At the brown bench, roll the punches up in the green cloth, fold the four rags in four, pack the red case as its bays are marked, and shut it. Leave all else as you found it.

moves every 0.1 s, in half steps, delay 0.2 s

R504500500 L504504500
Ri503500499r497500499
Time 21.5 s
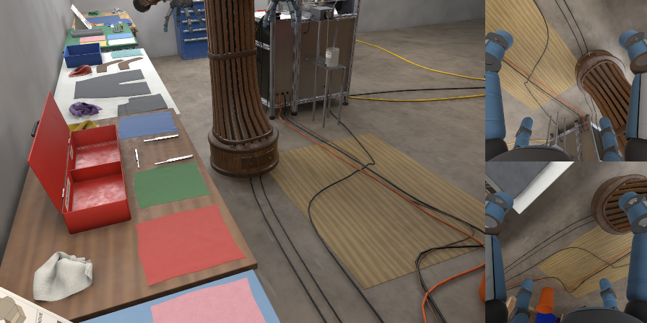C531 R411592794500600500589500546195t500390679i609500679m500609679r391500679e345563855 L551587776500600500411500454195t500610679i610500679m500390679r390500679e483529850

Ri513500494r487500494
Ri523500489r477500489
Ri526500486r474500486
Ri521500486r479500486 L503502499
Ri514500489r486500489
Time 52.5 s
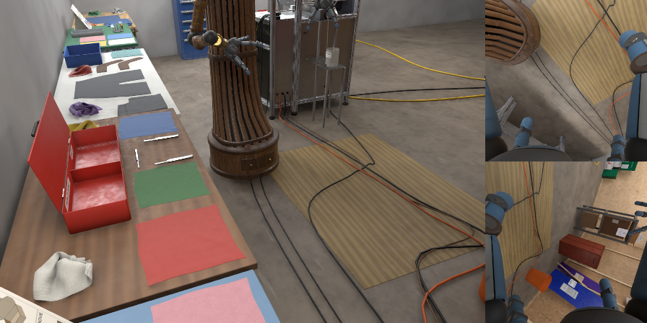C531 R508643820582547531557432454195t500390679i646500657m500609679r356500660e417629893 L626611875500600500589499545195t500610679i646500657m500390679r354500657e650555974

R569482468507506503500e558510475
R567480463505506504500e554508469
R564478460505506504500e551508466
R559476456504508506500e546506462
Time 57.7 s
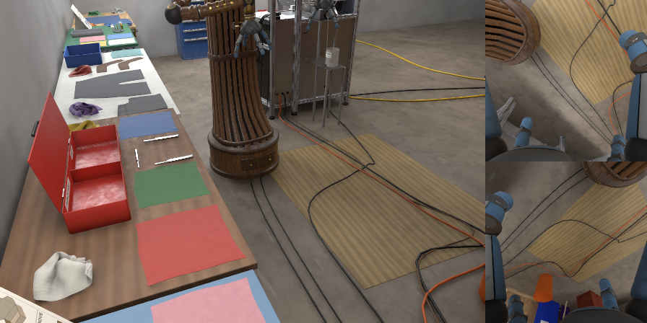C531 R510629791509600500593492537195t500390679i646500657m500609679r356500660e404573785 L626611874500600500589500545195t500610679i646500657m500390679r354500657e650555975

R481508499502494507500e470484506
R484508498500496506500e473484505
R487506500500496504500e473482505
R489506500500496504500
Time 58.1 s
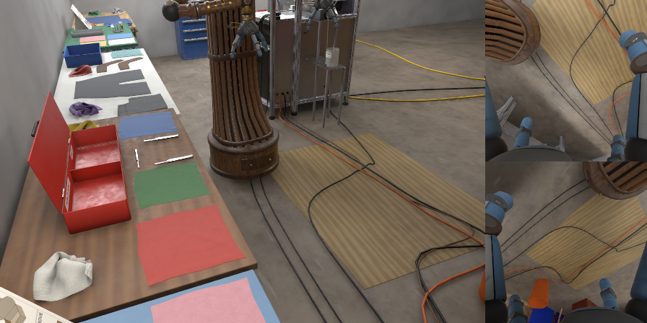C531 R504630791504600500591497542195t500390679i646500657m500609679r356500660e401569784 L626612874500600500589500545195t500610679i646500657m500390679r354500657e650555975

R492504499
R494504498499498502500
R498504499499498502500
R500504500
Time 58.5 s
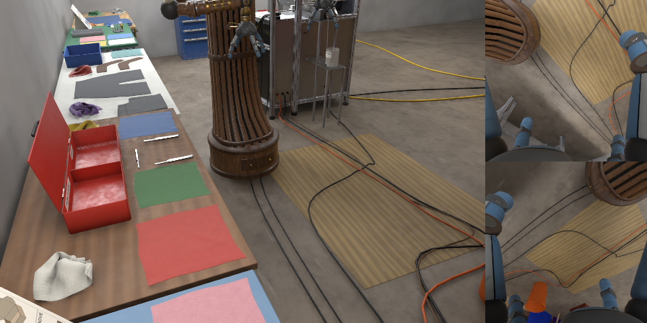C531 R501631791501600500590499544195t500390679i646500657m500609679r356500660e400566784 L626611874500600500589500545195t500610679i646500657m500390679r354500657e650555975

hold
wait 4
R505504498
hold
R505504498
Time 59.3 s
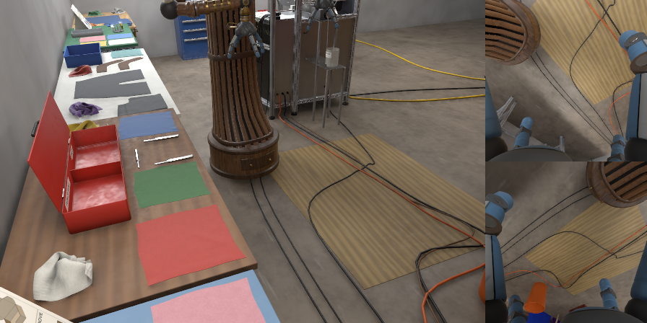C531 R500631791500600500589500545195t500390679i646500657m500609679r356500660e399566784 L626611874500600500589500545195t500610679i646500657m500390679r354500657e650555975

hold
hold
hold
B501500500
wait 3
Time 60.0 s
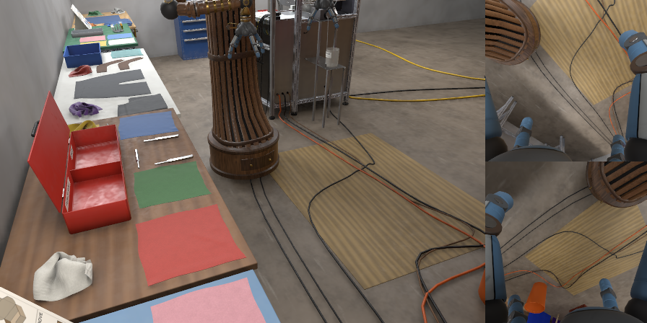C531 R500632791500600500589500545195t500390679i646500657m500609679r356500660e400566784 L626611874500600500589500545195t500610679i646500657m500390679r354500657e650555975

hold
hold
hold
hold
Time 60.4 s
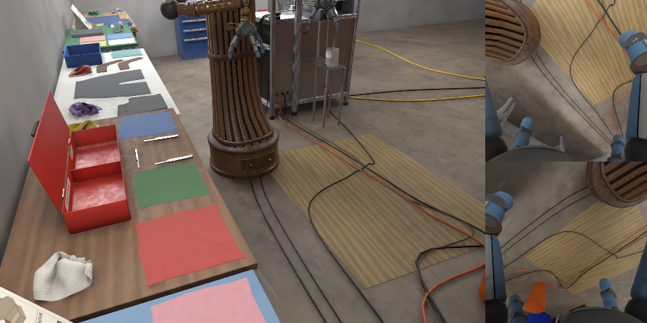C531 R500632791500600500589500545195t500390679i646500657m500609679r356500660e400566784 L626611874500600500589500545195t500610679i646500657m500390679r354500657e650555974

hold
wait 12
B499500500
B496500500
B493500500
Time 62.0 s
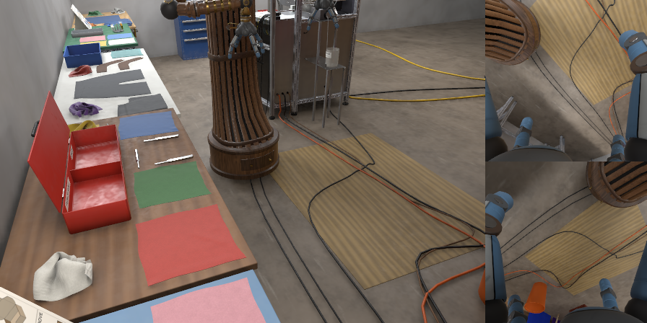C531 R500632791500600500589500545195t500390679i646500657m500609679r356500660e400566784 L626611874500600500589500545195t500610679i646500657m500390679r354500657e650555974

B492500500
B491500500
B492500500
B495500500
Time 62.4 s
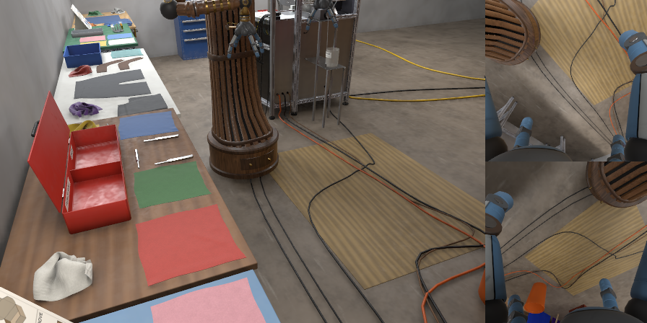C531 R499632793500600500589500545195t500390679i646500657m500609679r356500660e399566786 L625611876500600500589500545195t500610679i646500657m500390679r354500657e649555977

hold
hold
hold
hold
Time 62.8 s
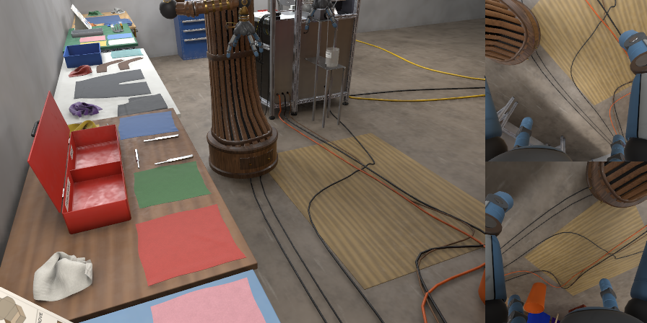C531 R498631795500600500589500545195t500390679i646500657m500609679r356500660e398566788 L624611879500600500589500545195t500610679i646500657m500390679r354500657e648555979

hold
hold
hold
hold
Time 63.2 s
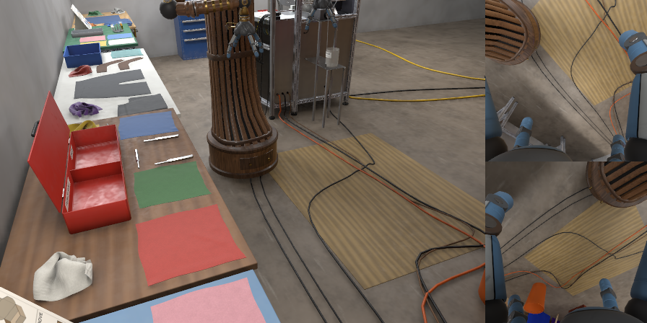C531 R498632795500600500589500545195t500390679i646500657m500609679r356500660e398566788 L624611878500600500589500545195t500610679i646500657m500390679r354500657e648555979

hold
hold
hold
hold
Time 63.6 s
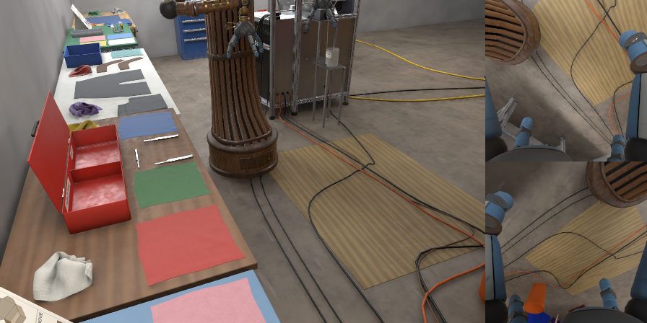C531 R498632795500600500589500545195t500390679i646500657m500609679r356500660e398566788 L624611878500600500589500545195t500610679i646500657m500390679r354500657e648555979

hold
hold
L504504500
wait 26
R504504500 L504506500
R504512500e479508509 L504514500e501508496
R503524499e479520509 L503526499e503520497
